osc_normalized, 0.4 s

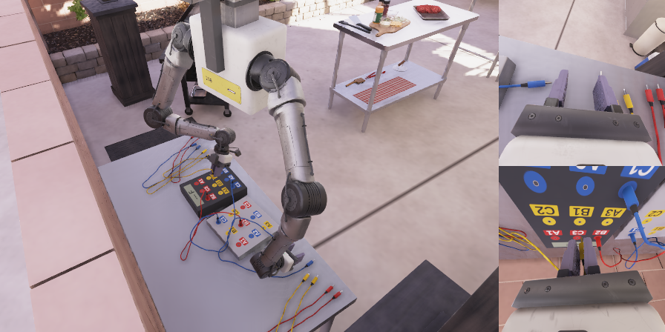R 134 -33 118, 45 4 -89, -9 100 0, 11. L 166 456 54, -89 12 -45, 13 99 0, 44. Base. Camera 768 846 1163, -50 -53 -68, -71 70 -2

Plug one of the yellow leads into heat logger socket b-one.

[-0.003, 0.003, -0.141, -0.002, -0.007, -0.001, 1.00, 0.000, 0.000, 0.000, 0.000, 0.000, 0.000, 0.07, 0.000, 0.000, 0.000]
